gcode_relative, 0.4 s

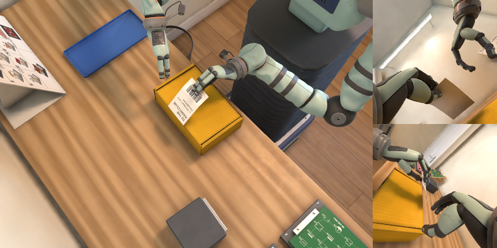R 499 -128 150, 15 20 -97, 55 80 25, 36, tips 13 15 104, 18 64 105, 4 64 105. L 479 -11 157, 91 -7 -40, -41 -1 -91, 0, tips 13 -38 103, 18 -46 105, 4 -47 105. Base. Camera 790 319 979, -25 -31 -92, -76 65 -1

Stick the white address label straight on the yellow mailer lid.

T1 G91 G1 X2.1 Y10.9 Z-3.7 A-1.7 B0.3 C2.5 S36.8
T2 G91 G1 X-20.7 Y1.2 Z-18.4
T2 M100 (thumb) 1.7 0.8 0.0
T2 M100 (middle) -0.1 1.0 -1.2
